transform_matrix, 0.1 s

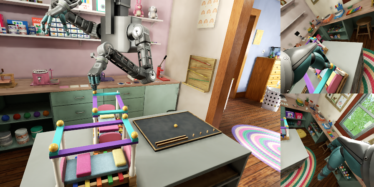R 544 49 517, 0 0 -100, 100 0 0, 96, tips 15 -12 123, 21 106 124, 4 106 125, -13 107 122. L 505 288 250, 0 0 -100, -94 -35 0, 0, tips 14 -42 125, 17 -53 126, 6 -44 67, -10 -41 60. Base. Camera 1006 909 507, -79 -51 -34, -56 82 6
right matrix: 0.000 1.000 0.000 0.544 1.000 0.000 0.000 0.049 0.000 0.000 -1.000 0.517; gripper: 0.096; thumb: 0.015 -0.012 0.123; index: 0.021 0.106 0.124; middle: 0.004 0.106 0.125; ring: -0.013 0.107 0.122
left matrix: 0.352 -0.936 0.002 0.505 -0.936 -0.352 0.004 0.288 -0.003 -0.004 -1.000 0.250; gripper: 0.000; thumb: 0.014 -0.042 0.125; index: 0.017 -0.053 0.126; middle: 0.006 -0.044 0.067; ring: -0.010 -0.041 0.060
base: 0.000 0.000 0.000

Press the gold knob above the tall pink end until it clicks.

right matrix: -0.001 1.000 0.000 0.544 1.000 0.001 0.000 0.049 0.000 0.000 -1.000 0.517
left matrix: 0.352 -0.936 0.003 0.505 -0.936 -0.352 0.004 0.288 -0.003 -0.005 -1.000 0.251; thumb: 0.016 -0.053 0.121; index: 0.019 -0.041 0.122
